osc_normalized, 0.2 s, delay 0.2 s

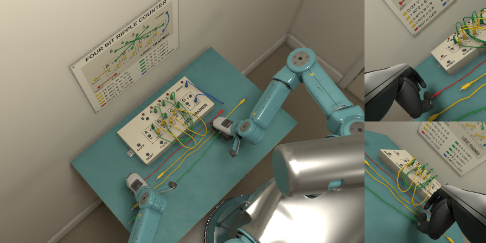R 395 -86 92, 0 0 -100, 100 2 0, 4, tips 18 33 107, 18 61 108, 7 43 74. L 450 273 100, 2 -5 -100, -100 -9 -1, 4, tips 17 -33 106, 18 -61 108, 6 -44 74. Base. Camera 151 345 1387, 27 -26 -93, -69 -73 0

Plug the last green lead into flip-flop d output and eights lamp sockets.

[0.000, 0.000, 0.000, 0.000, 0.000, 0.000, 0.92, 0.000, 0.000, 0.000, 0.000, 0.000, 0.000, 0.000, 0.000, 0.000, -0.112, 0.163, -0.021, 0.021, 0.014, -0.041, 0.91, 0.000, 0.000, 0.000, 0.000, 0.000, 0.000, 0.000, 0.000, 0.000, 0.000, 0.000, 0.000]
